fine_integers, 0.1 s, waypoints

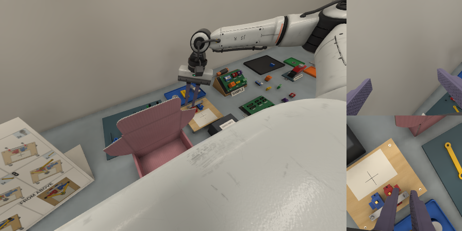R 418 -297 90, -12 12 -99, 70 72 0, 22. L 407 296 513, 77 -58 -28, -63 -77 -13, 128. Base. Head -30 54. Camera 133 -37 509, 50 -30 -81, -51 -86 0
41776,-29705,8987,-11258,-27679,-971,2169,40667,29573,51319,21256,-8752,16683,12800,0,0,0,-5301,9466

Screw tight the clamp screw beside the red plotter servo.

42071,-29837,8427,-3628,-30778,-61,2168,40651,29538,51336,21252,-8756,16683,12800,1,-7,-5,-5282,9434
